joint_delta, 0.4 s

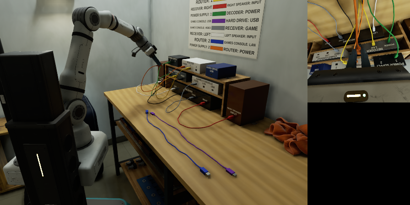R joints 28 19 90 -34 49 62, 564 -374 244, 17 -57 -81, 95 30 -1, 11. Torso joints 353. Base. Camera -763 -423 491, 93 6 -36, 5 -100 -3

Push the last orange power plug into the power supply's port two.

R505617322581494334489 B500500500
